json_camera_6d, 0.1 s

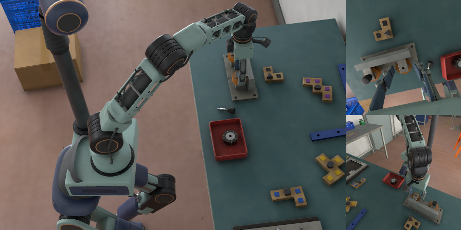R 239 -150 2032, 5 60 80, 9 80 -60, 62. Base. Camera 2455, -7 -60 -80
{"arm": {"position": [0.239, -0.150, 2.032], "rotation": [0.994, -0.104, 0.014, 0.092, 0.795, -0.599], "gripper": 0.062}, "base": [0.000, 0.000, 0.000]}

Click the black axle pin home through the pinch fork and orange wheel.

{"arm": {"position": [0.237, -0.160, 2.004], "rotation": [0.997, -0.077, 0.022, 0.074, 0.796, -0.601], "gripper": 0.062}, "base": [0.000, 0.000, 0.000]}
